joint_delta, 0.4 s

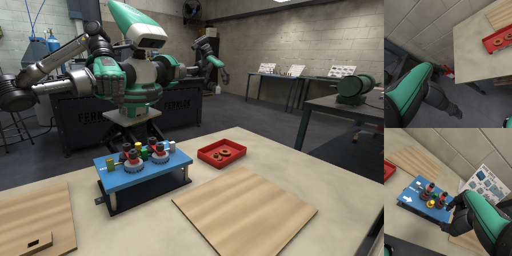R joints 147 103 -97 144 82 -106 59, 326 -349 238, 0 0 -100, 91 -42 0, 18, tips 14 24 125, 15 70 126, 6 43 74, -10 40 66, -21 39 59. L joints 91 78 -45 139 85 -97 57, 379 228 252, 1 0 -100, -100 0 -1, 96, tips 15 12 123, 21 -106 124, 4 -106 125, -13 -107 122, -28 -104 102. Torso joints 227. Base. Camera 822 -707 383, -49 79 -36, 84 54 3

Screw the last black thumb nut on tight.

done
